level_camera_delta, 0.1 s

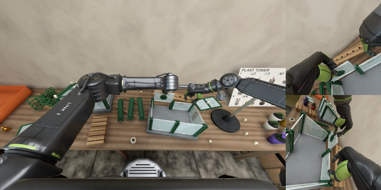R 294 475 370, -1 100 0, -85 -1 53, 15, tips 15 25 124, 15 67 126, 6 44 74, -10 40 66, -21 39 59. L 139 455 411, 0 100 7, -12 7 -99, 0, tips 15 -40 124, 24 -53 126, 6 -53 125, -10 -43 56, -22 -42 51. Base. Head 0 49. Camera 650, 0 75 66, 100 0 0

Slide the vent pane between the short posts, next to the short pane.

R500500500500500500499t500501501i500500500m500500500l500500500 L500526500t501482493i497511495m499507497r500500500l500500500 B500500500
